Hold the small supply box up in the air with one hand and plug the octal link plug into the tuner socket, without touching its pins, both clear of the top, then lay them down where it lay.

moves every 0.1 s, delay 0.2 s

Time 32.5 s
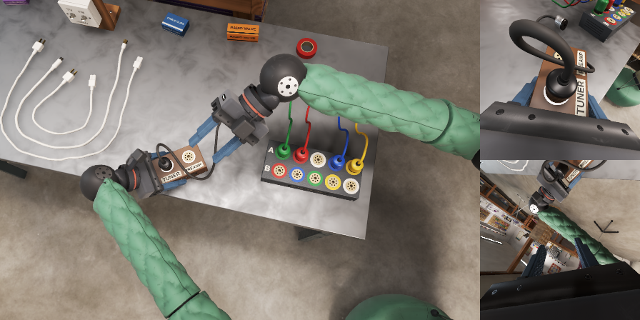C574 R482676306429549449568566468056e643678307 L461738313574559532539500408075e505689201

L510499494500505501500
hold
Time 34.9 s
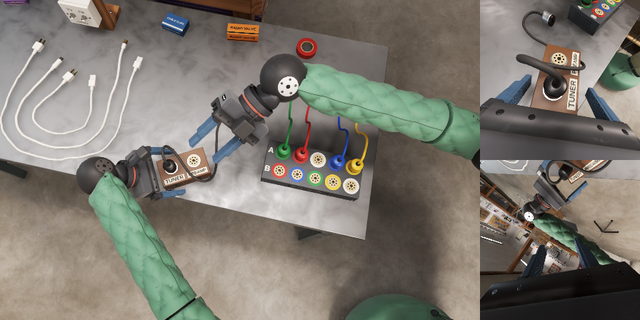C574 R482676306429549449568566468056e643678307 L459731309567571521530500405106e501686196

L477475483496500514500
L484485487497500509500
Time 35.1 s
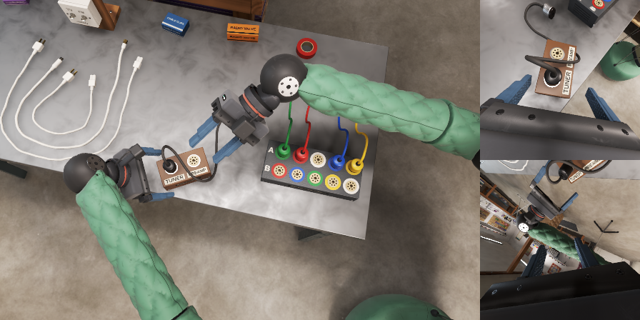C574 R483676305429549449568566468056e643678307 L453723305557580518530500405106e498682192

L492491493
L501497498500500501500
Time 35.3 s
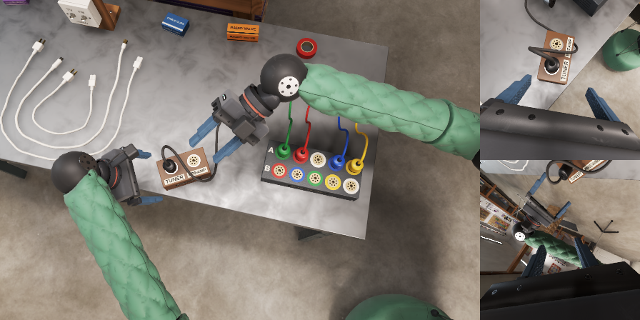C574 R483676306429549449568566468056e643678307 L447718302548586516530500405106e495678189

hold
L502498499
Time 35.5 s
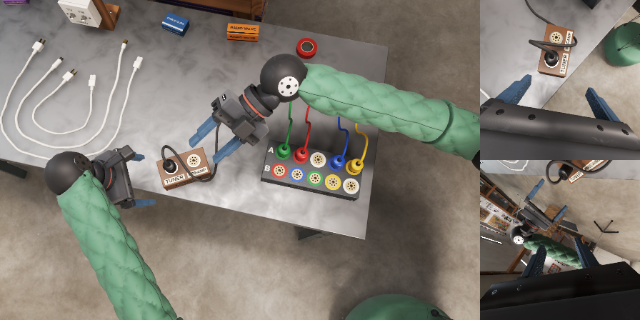C574 R482676306429549449568566468056e643678307 L445716300545588514530500405106e494676188

hold
hold
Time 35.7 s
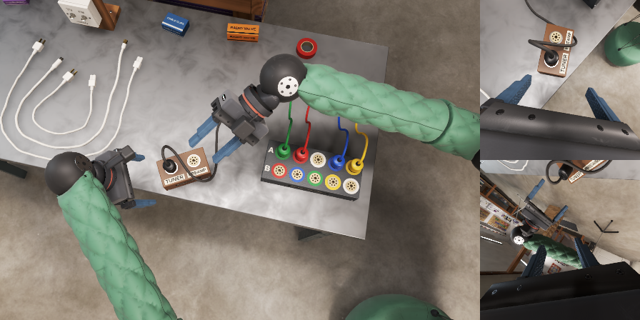C574 R482676306429549449568566468056e643678307 L445716300545588515530500405106e494677187

hold
hold
